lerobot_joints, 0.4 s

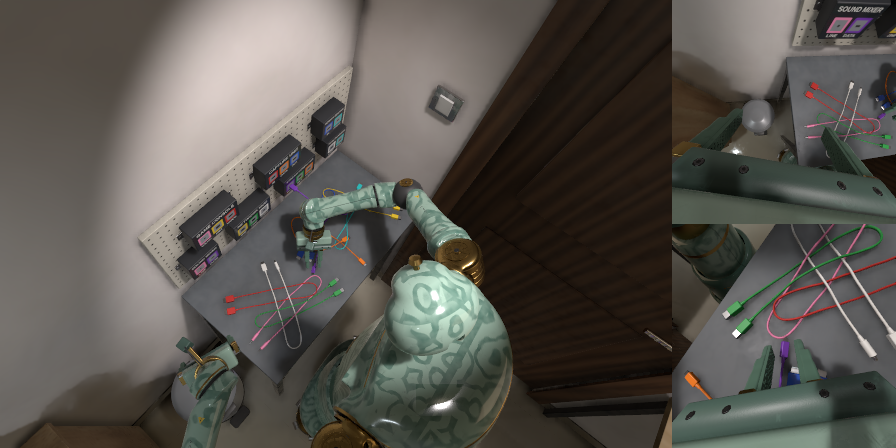R joints 62 41 -82 86 123 -88 -69, 405 -167 850, -34 37 -86, 74 67 0, 29. L joints 72 72 -69 136 90 -86 69, 425 254 1061, 47 -18 -87, -35 -94 0, 110. Torso joints 378. Base. Camera 166 261 2103, 19 -42 -89, -80 -59 11
{"right_j1.pos": 61.8, "right_j2.pos": 40.8, "right_j3.pos": -82.2, "right_j4.pos": 85.5, "right_j5.pos": 123.0, "right_j6.pos": -88.5, "right_j7.pos": -68.7, "right_grip.pos": 26, "left_j1.pos": 72.3, "left_j2.pos": 72.4, "left_j3.pos": -68.6, "left_j4.pos": 136.0, "left_j5.pos": 89.7, "left_j6.pos": -85.8, "left_j7.pos": 69.2, "left_grip.pos": 100, "t1.pos": 377.8, "forward.pos": 0.0, "left.pos": 0.0, "turn_left.pos": 0.0}

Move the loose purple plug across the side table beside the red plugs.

{"right_j1.pos": 59.0, "right_j2.pos": 38.9, "right_j3.pos": -82.0, "right_j4.pos": 82.0, "right_j5.pos": 120.7, "right_j6.pos": -86.5, "right_j7.pos": -71.6, "right_grip.pos": 26, "left_j1.pos": 72.3, "left_j2.pos": 72.5, "left_j3.pos": -68.6, "left_j4.pos": 136.0, "left_j5.pos": 89.7, "left_j6.pos": -85.8, "left_j7.pos": 69.2, "left_grip.pos": 100, "t1.pos": 377.8, "forward.pos": 0.1, "left.pos": 0.0, "turn_left.pos": 0.0}
